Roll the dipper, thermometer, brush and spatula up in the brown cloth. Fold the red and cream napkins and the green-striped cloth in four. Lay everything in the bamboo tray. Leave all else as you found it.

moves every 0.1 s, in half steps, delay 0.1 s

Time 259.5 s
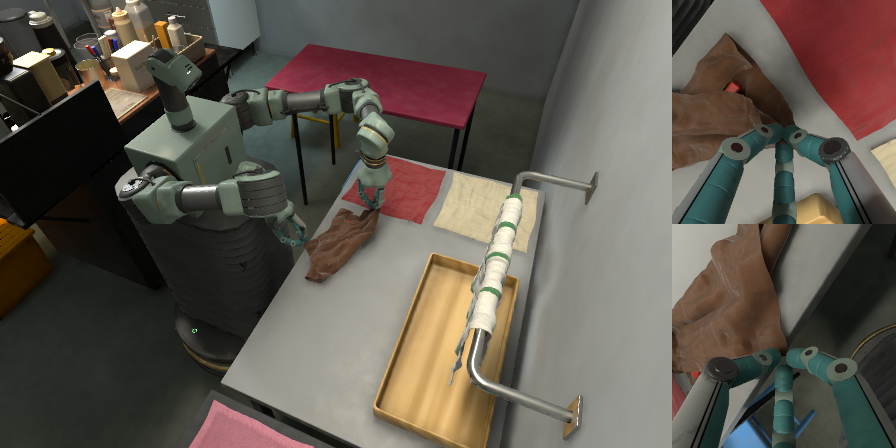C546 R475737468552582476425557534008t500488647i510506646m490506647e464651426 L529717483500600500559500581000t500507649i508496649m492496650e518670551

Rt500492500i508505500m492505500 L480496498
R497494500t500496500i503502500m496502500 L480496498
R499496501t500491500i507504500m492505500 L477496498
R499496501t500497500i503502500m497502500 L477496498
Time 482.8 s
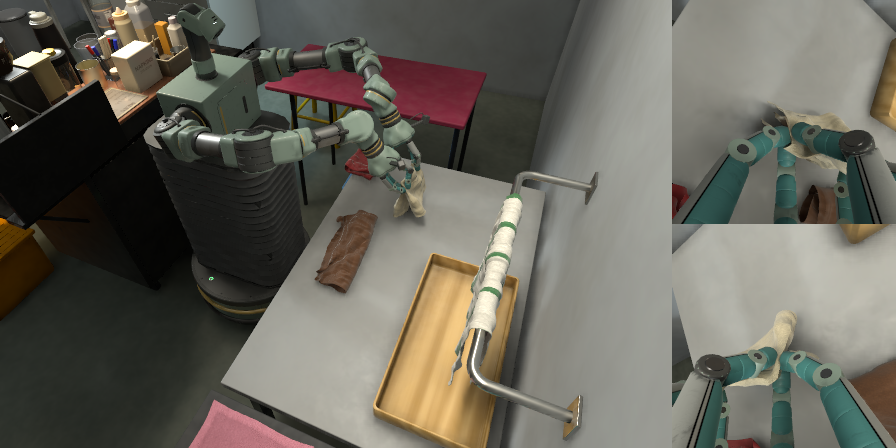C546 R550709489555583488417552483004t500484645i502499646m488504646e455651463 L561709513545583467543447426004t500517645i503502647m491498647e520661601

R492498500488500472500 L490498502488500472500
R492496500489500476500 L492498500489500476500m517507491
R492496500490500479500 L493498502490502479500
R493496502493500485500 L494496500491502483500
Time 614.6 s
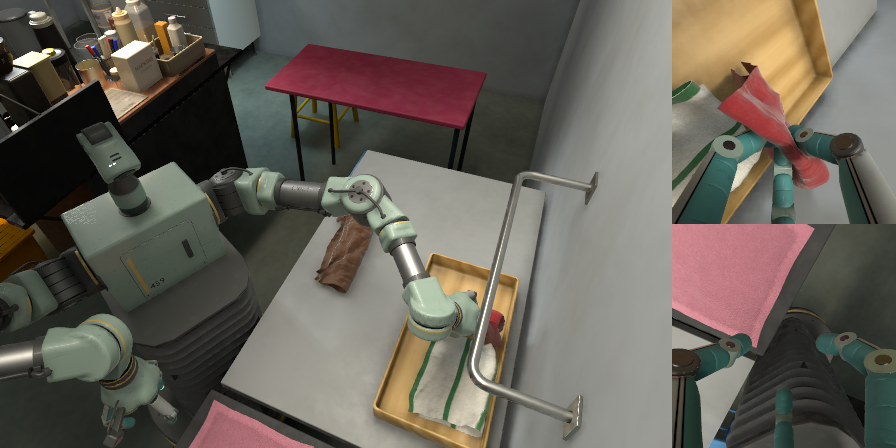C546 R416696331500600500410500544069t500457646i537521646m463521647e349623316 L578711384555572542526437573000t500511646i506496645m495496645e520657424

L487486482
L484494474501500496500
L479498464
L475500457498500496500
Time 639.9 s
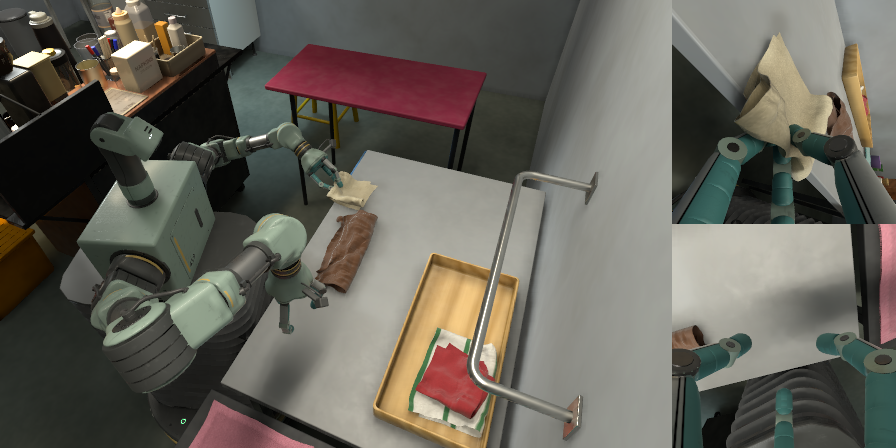C546 R480696381500600500405500468069t500457646i537521646m463521647e443623323 L503736525567548443545413480001t500509648i506495648m494494648e396727563

L510452496507500515500e531404552
L510450496507500515500e535398547
L511450494507498515500e535400542
L511450494507496515500e536402534
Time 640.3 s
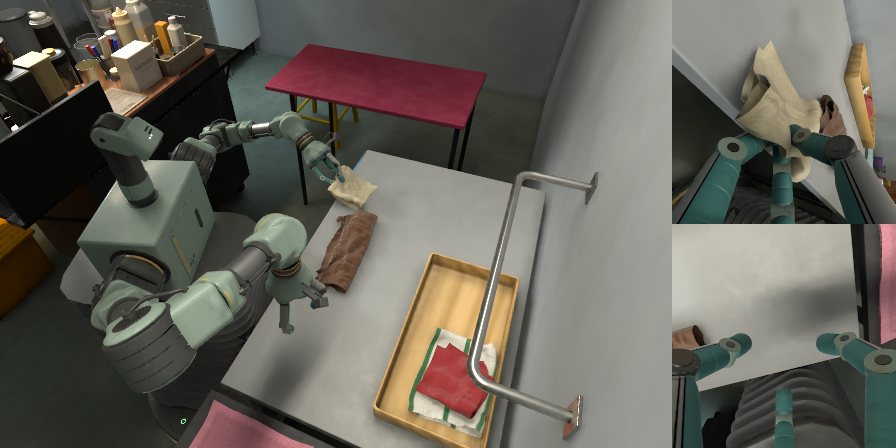C546 R480696381500600499405500468069t500457646i537521646m463521647e443623323 L504730525562555445552418476001t500509648i506495648m494494648e400713570

L513450495507492515500m517513487e540406527
L513450495507490515500e536408523
L515452495505490515500e539416517
L515452495505490515500e541424512
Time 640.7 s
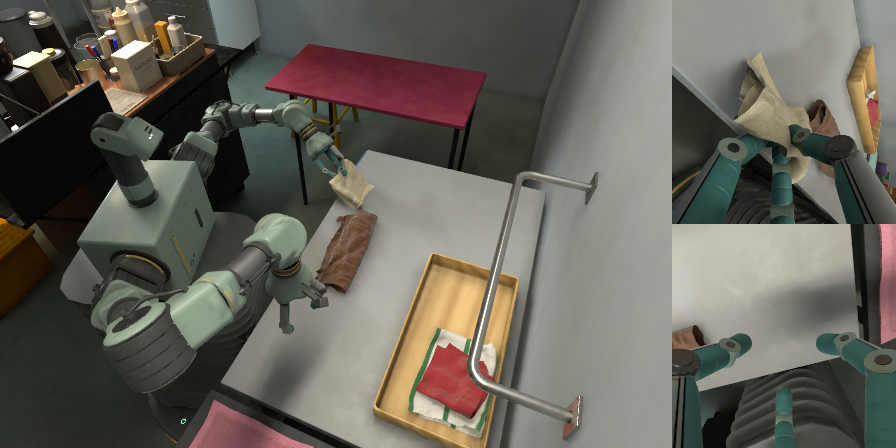C546 R480696381500600500405500468069t500457646i537521646m463521647e443623323 L506722524559563449560424475001t500509648i506495648m495494648e406698575

L517452497505490515500e545426507
L517452497507490515500
L517458497506490514500
L515462495505492513500
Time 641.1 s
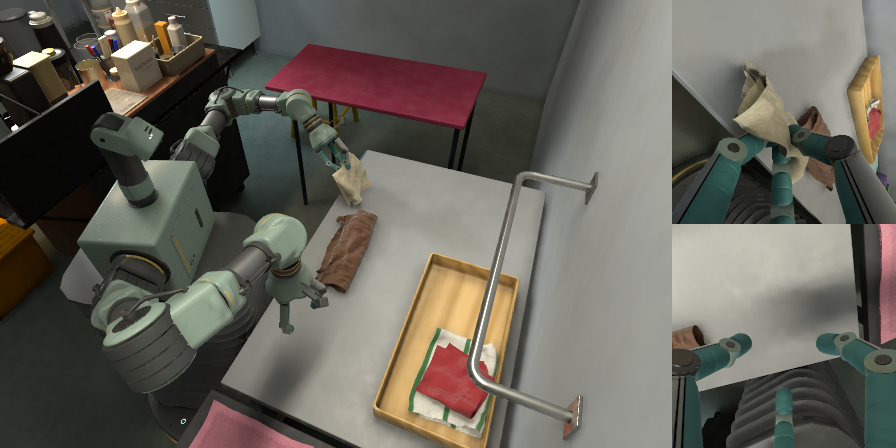C546 R480696381500600500405500468069t500457646i537521646m463521647e443623323 L509716524556569454568430477001t500509648i506495647m495494648e412687577

L511470497504494510500
L507476498
L504486498502496504500
L500490497501498501500
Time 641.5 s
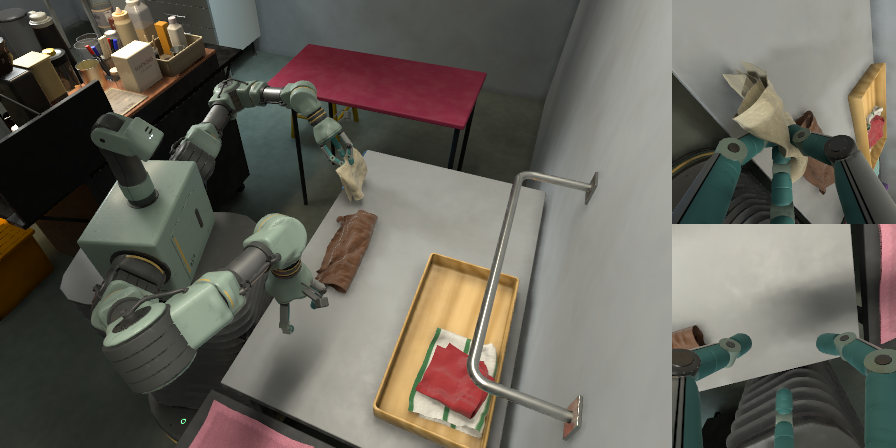C546 R480696381500600500405500468069t500457646i537521646m463521647e443623323 L512711524553574458573435478001t500510648i506495647m495494648e417681577

hold
L497496497
hold
hold
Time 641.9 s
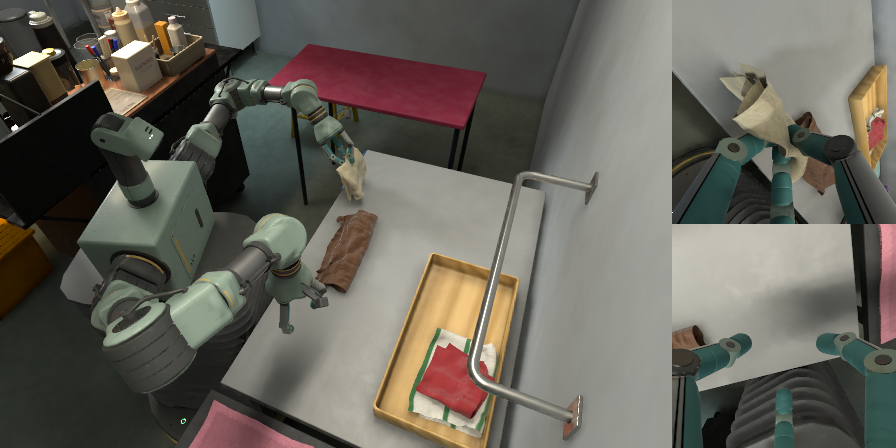C546 R480696381500600500405500468069t500457646i537521646m463521647e443623323 L512710524553574459573436478001t500510648i506495647m495494648e418680577

hold
hold
hold
L500494503499496501500
L503492508499490501500
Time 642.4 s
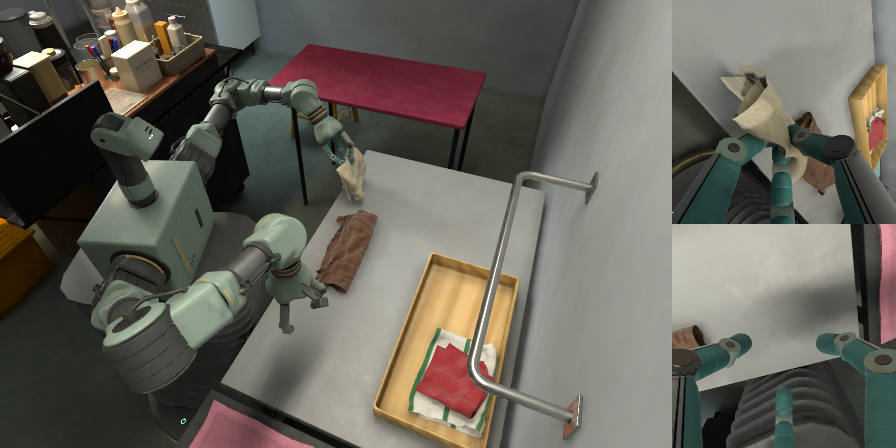C546 R480696381500600500405500468069t500457646i537521646m463521647e443623323 L512710524553574459573436478001t500510648i506495647m495494648e418680577

L507488515500484503500
L512484519502478504500
L515480525500470506500
L518478531500464506500
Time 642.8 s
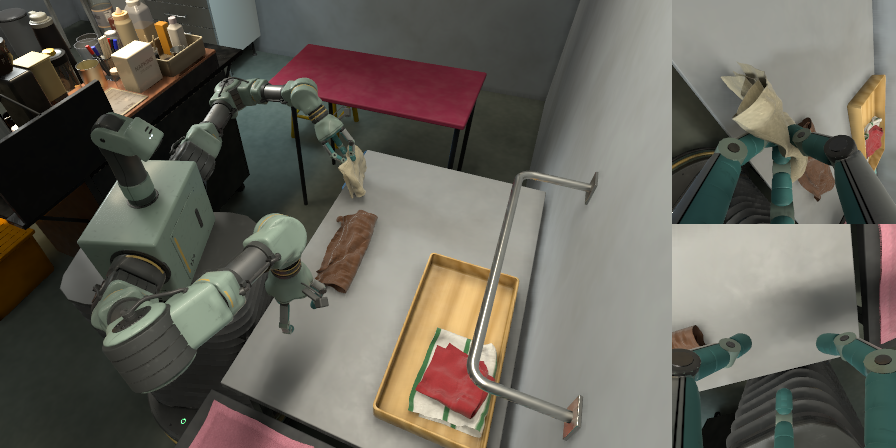C546 R480696381500600500405500468069t500457646i537521646m463521647e443623323 L513709526555575462576437483001t500510648i506495647m495494648e418679577

L521476536499460507500
L521476539500460508500
L521476539500458508500
L521480539500458508500
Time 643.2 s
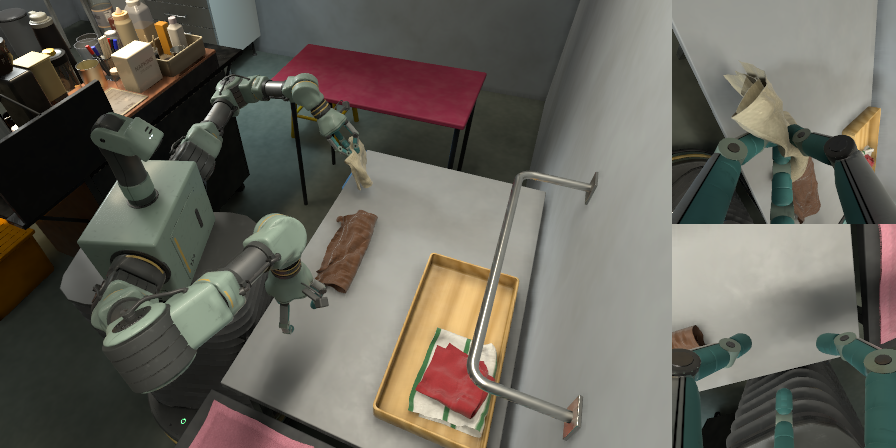C546 R480696381500600500405500468069t500457646i537521646m463521647e443623323 L517706532558577474580440500001t500509648i505495647m495494648e420677576

L521480539502458507500
L519482541502458507500i481513487
L519484541502458507500
L519488541500460506500
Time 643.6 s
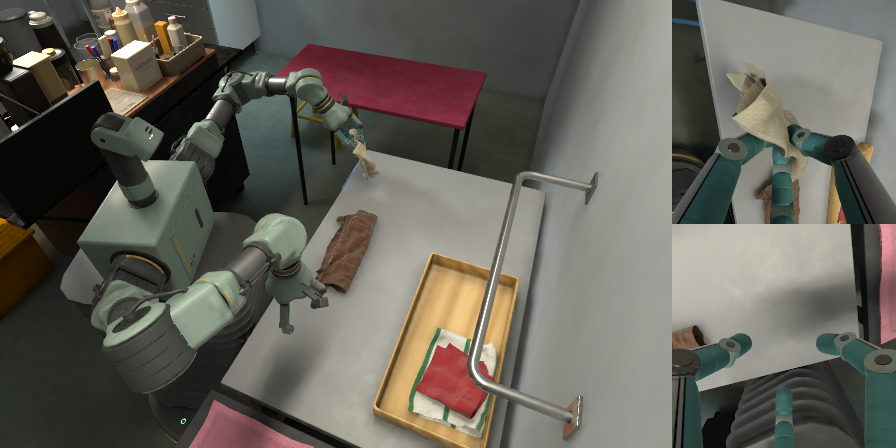C546 R480696381500600500405500468069t500457646i537521646m463521647e443623323 L520704539559580487580443518000t500509648i505495647m495494648e424673576

L520490543499460504500
L518490542499458501500
L517490543499458501500
L518490542500458500500
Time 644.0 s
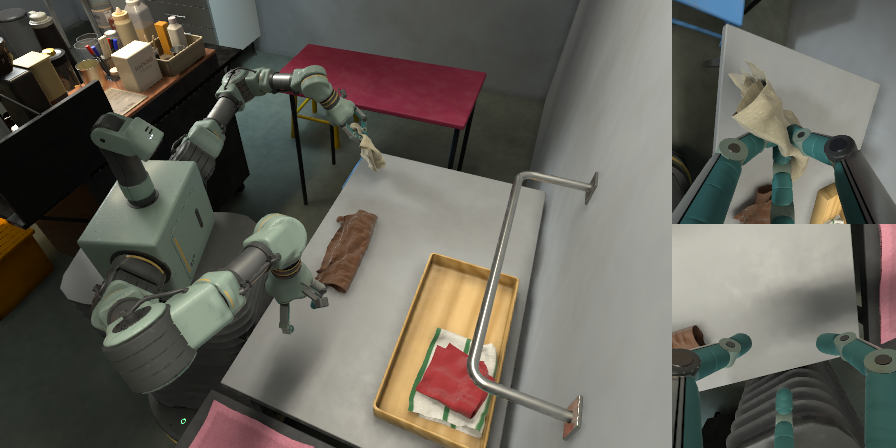C546 R480696381500600500405500468069t500457646i537521646m463521647e443623323 L524702546558582500576446536000t500510648i505495648m495494648e427670575

L518490545501458501500
L518492545500458500500
L518492545499458501500
L517494546499458501500
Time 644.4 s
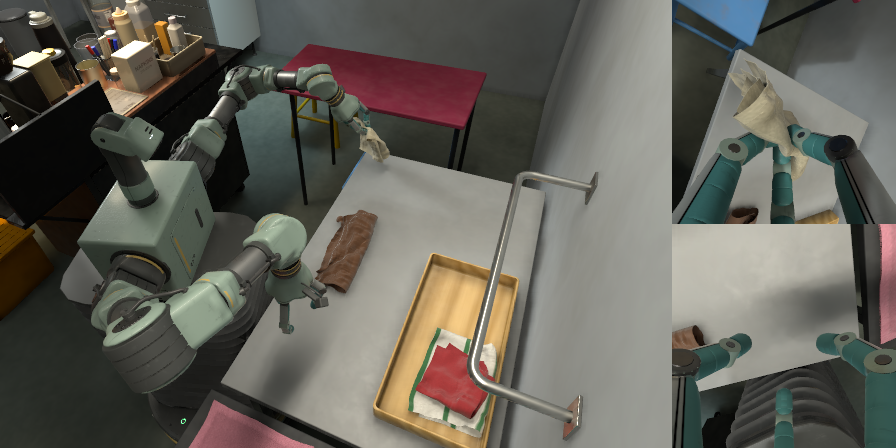C546 R480696381500600500405500468069t500457646i537521646m463521647e443623323 L527701554556582513566446553000t500510648i505495648m495494648e430667573

L517492546499458501500e531468485
L517492546499458501500e531472485
L517492546500458500500e536470482
L517494546501458501500
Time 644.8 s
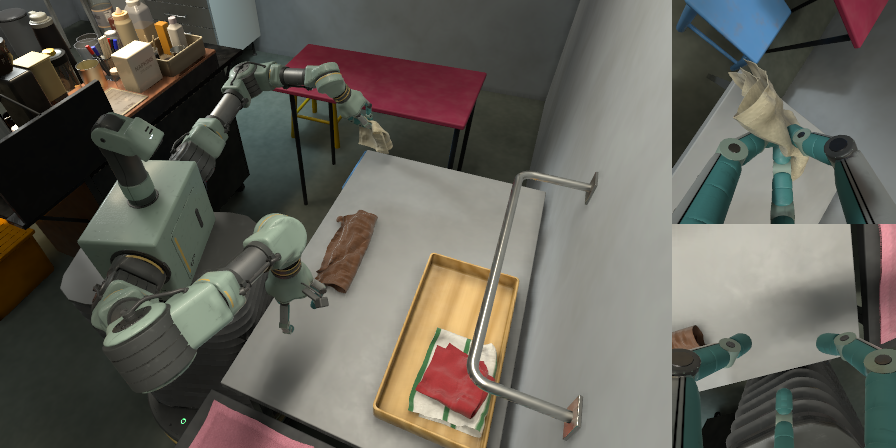C546 R480696381500600499405500468069t500457646i537521646m463521647e443623323 L530701562551583525552448567000t500510648i505495648m495494648e435664572

L515494545501458501500
L514496546501458501500
L514496546501458501500
L511496546503458500500
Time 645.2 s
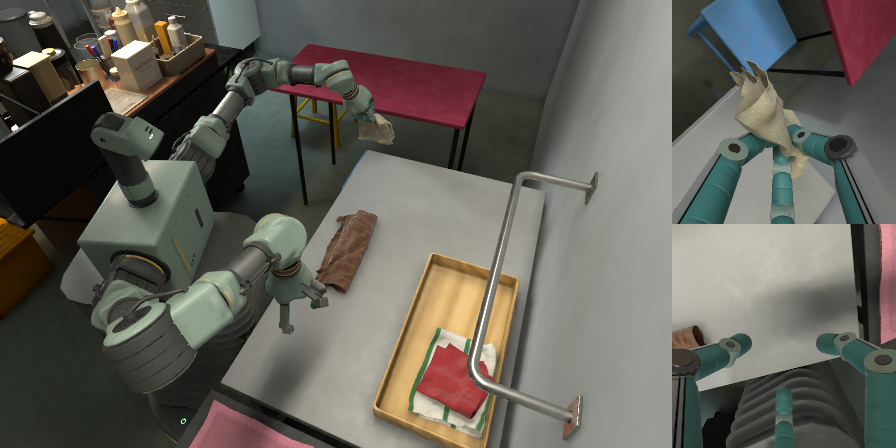C546 R480696381500600500405500468069t500457646i537521646m463521647e443623323 L533701570543583536536448578000t500510648i505495648m494494648e440660569

L510496548504458498500
L510496548504458498500
L507496548504458498500
L506498549506458500500
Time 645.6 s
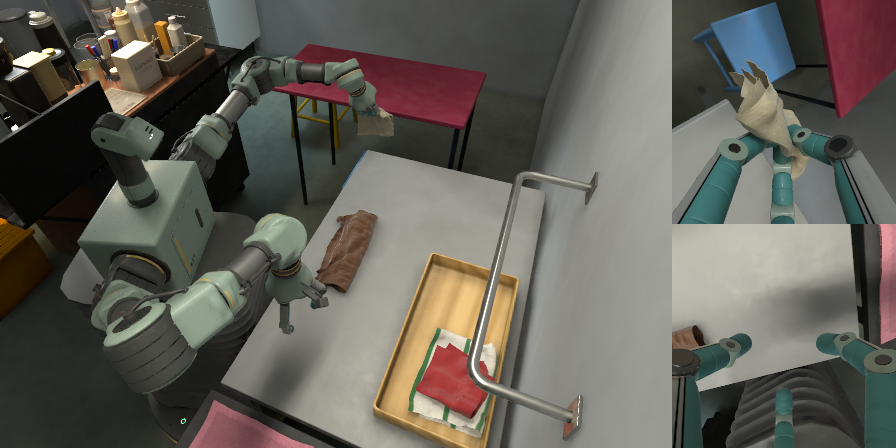C546 R480696381500600500405500468069t500457646i537521646m463521647e443623323 L534701578533582546517447583000t500510648i505495648m494494648e446657566

L503498549506458500500
L501498551506458500500
L501496551504458498500
L501498551504460498500
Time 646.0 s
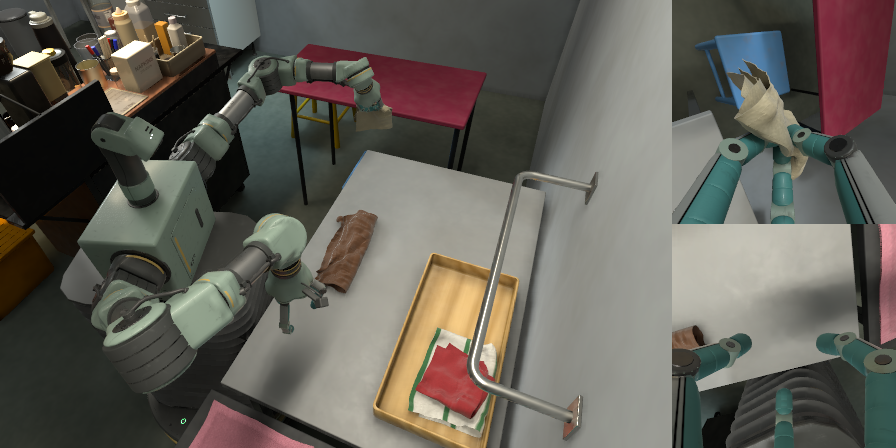C546 R480696381500600500405500468069t500457646i537521646m463521647e443623323 L535701587522581554497445584000t500510648i505495648m494494648e452656562

L500498547504462498500
L498498540504468501500
L498498531503474500500
L496498524503482500500
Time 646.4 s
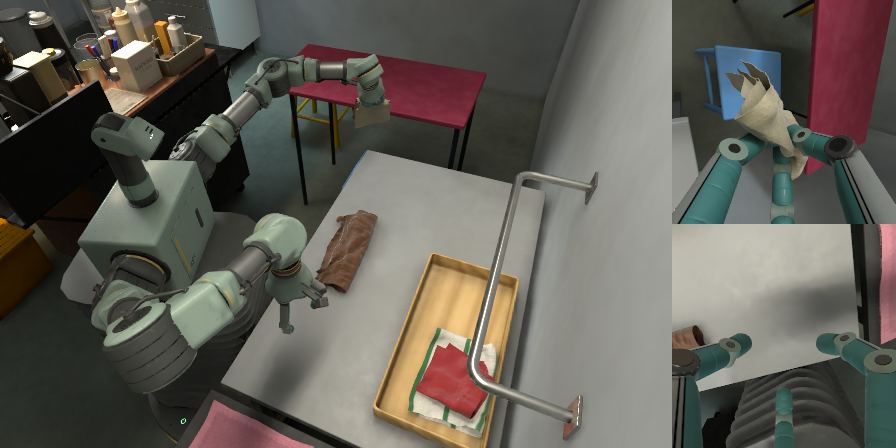C546 R480696381500600499405500468069t500457646i537521646m463521647e443623323 L535701595510580559480444580000t500510648i505495648m494494648e459655557

hold
L496496504501494499500
hold
hold
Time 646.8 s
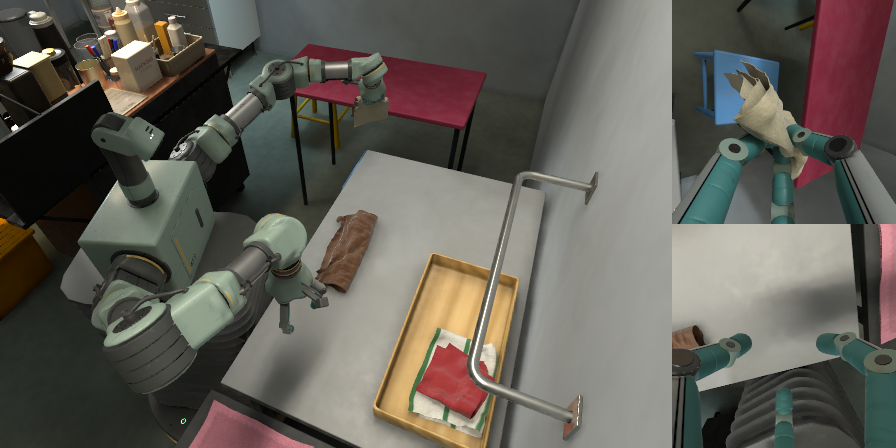C546 R480696381500600500405500468069t500457646i537521646m463521647e443623323 L535702598505580560473443578000t500510648i505495648m494495648e462656555

hold
hold
B500500496
B500500486
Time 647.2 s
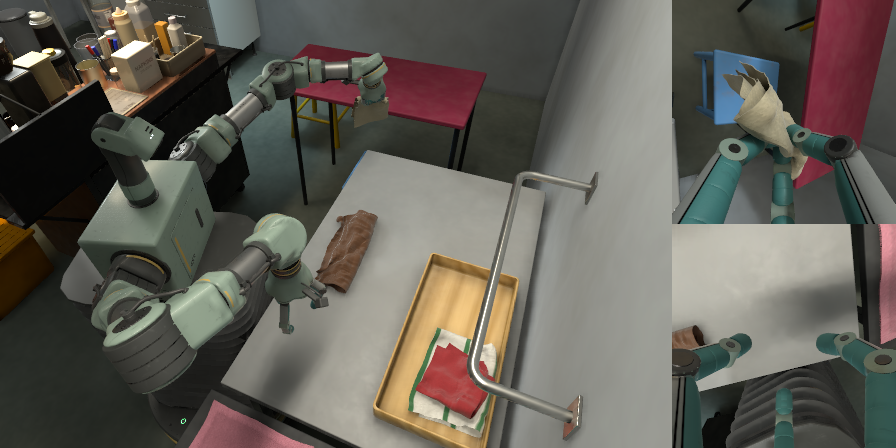C546 R480696381500600500405500468069t500457646i537521646m463521647e443623323 L535702598505580560472443577000t500510648i505495648m494495648e462656555

B500500473
B500500460
B500500449
B500500438
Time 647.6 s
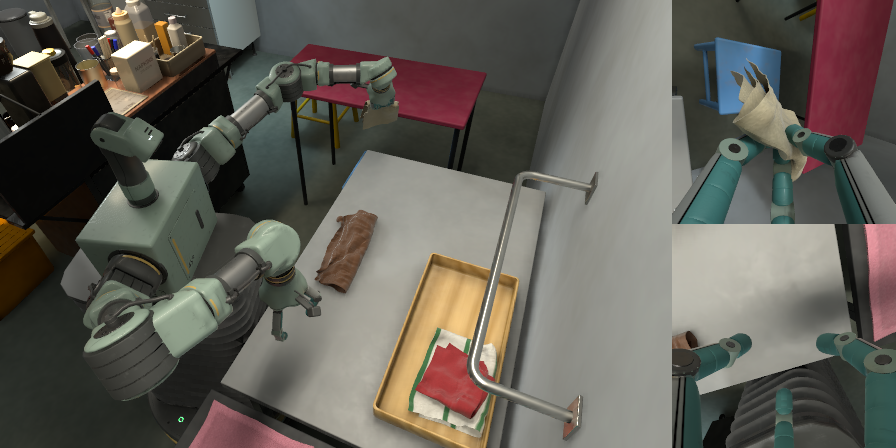C546 R476696376500600499403500474069t500457646i537521646m463521647e436623320 L545702589509580560478443579000t500510648i505495648m494495648e469656550

B501500430
B501499423
L497496500 B501499419
B500499416
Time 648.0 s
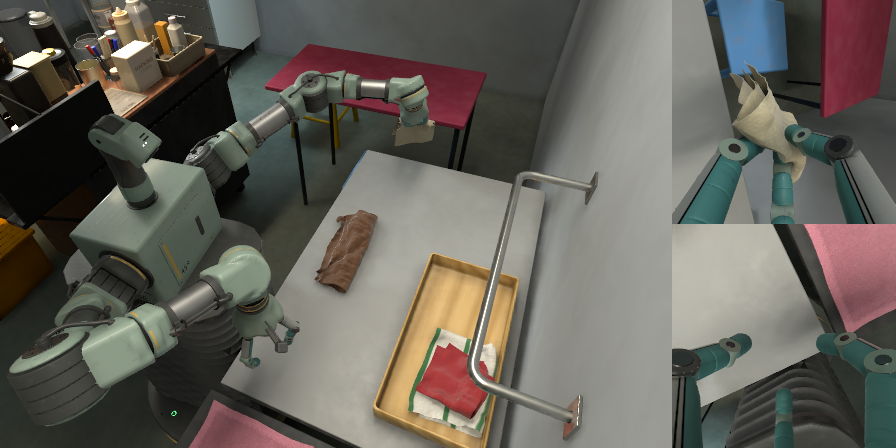C546 R464696361500600500400500493069t500457646i537521646m463521647e414623313 L572702557520580557493443582000t500510648i505495648m494495648e490656533

B500500415
B500500416
B500500420
B500500426
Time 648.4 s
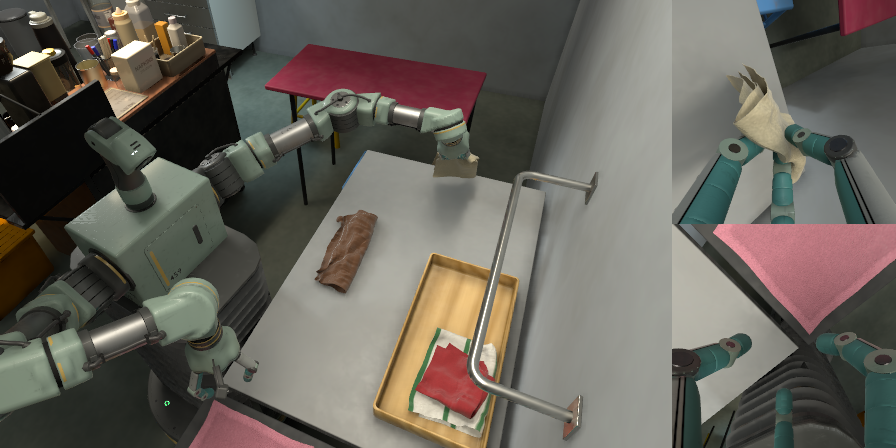C546 R445696345500600500401500516069t500457646i537521646m463521647e385623311 L596701511532580551512443581000t500510648i505495648m494495648e510656507

B500500434
B500500442
B500499453
B501500464
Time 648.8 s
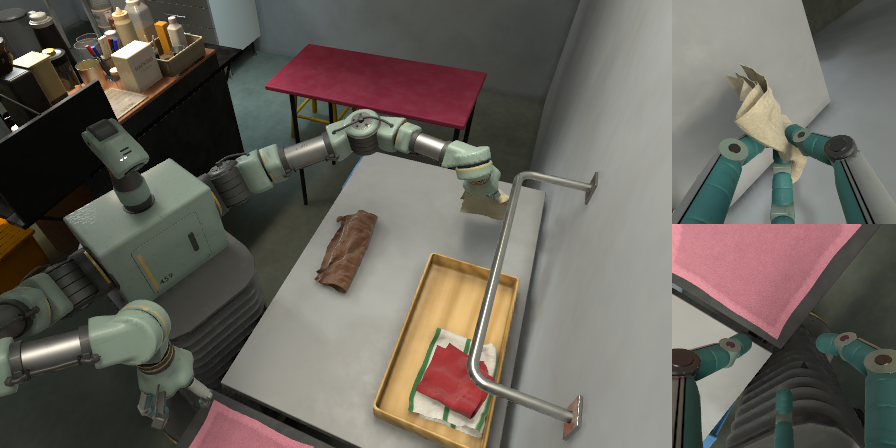C546 R428696336500600500406500535069t500457646i537521646m463521647e362623314 L607702471541580544527443577000t500510648i505495648m494495648e522656482

B501500478
B500500490
hold
hold
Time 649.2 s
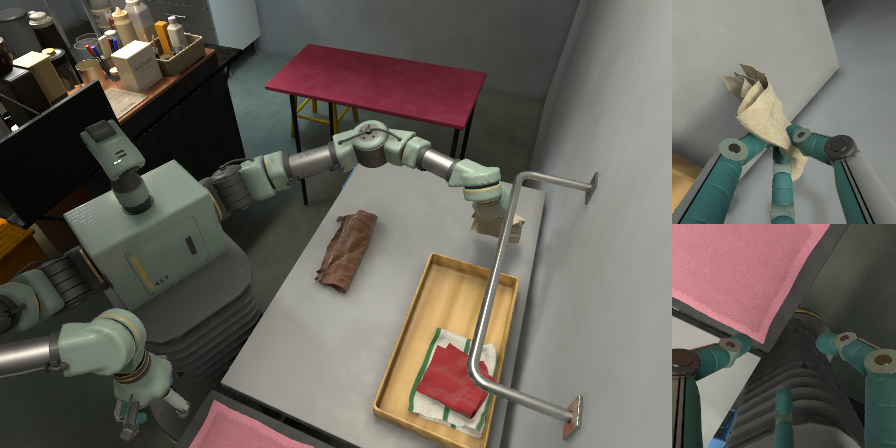C546 R421696333500600500409500541069t500457646i537521646m463521647e354623316 L609702454545579541533443575000t500510648i505495648m495495648e526656472

hold
hold
hold
hold
